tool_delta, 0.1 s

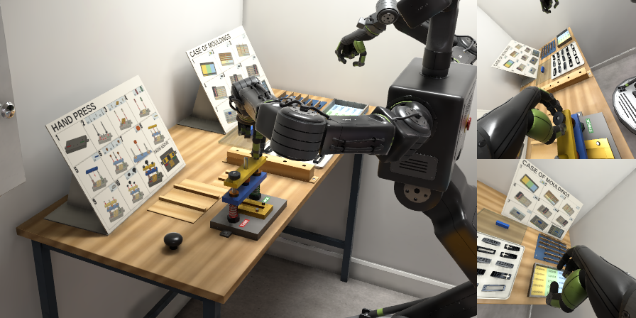R 377 595 1957, -1 100 0, -69 0 72, 15, tips 17 26 106, 17 68 108, 7 44 74, -10 40 66, -21 39 60. L 63 670 1444, 0 100 1, -15 1 -99, 22, tips 16 -28 124, 24 -65 125, 6 -66 125, -10 -42 57, -22 -42 51. Base. Camera 828, 1 43 90, 100 -2 0

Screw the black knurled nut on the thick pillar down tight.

R500500500500500500499t500500500i500500500m500500500r500500500l500500500 L500500499500500547485t500478493i498512497m500510496r500499499l500500500 B500500500
